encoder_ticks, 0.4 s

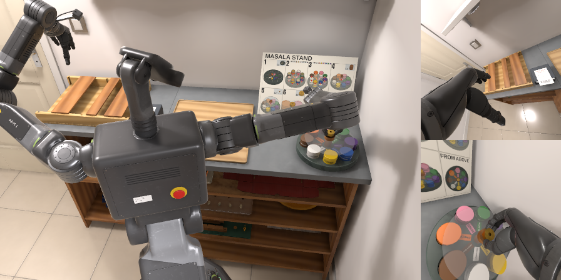R joints 42 110 -72 100 58 -57 99, 234 -711 105, 1 0 -100, 7 -100 0, 23, tips 15 27 124, 24 65 125, 6 66 125, -10 43 56, -22 42 51. L joints 112 45 -65 90 79 -102 41, 493 242 466, 1 0 -100, -100 2 -1, 96, tips 15 12 123, 21 -106 124, 4 -106 125, -13 -107 122, -28 -104 102. Torso joints 342. Base. Camera -759 -54 1053, 74 -12 -66, -20 -98 -5
2525,3303,1233,3185,2708,1394,3174,23,15,27,124,24,65,125,6,66,125,-10,43,56,-22,42,51,3317,2560,1307,3074,2944,884,2510,96,15,12,123,21,-106,124,4,-106,125,-13,-107,122,-28,-104,102,342,0,0,2048

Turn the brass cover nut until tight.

2547,3108,1375,2977,2795,940,3509,8,17,43,120,23,57,123,6,57,122,-10,43,56,-22,42,51,3317,2559,1307,3074,2944,884,2511,96,15,12,123,21,-106,124,4,-106,125,-13,-107,122,-28,-104,102,342,0,0,2048
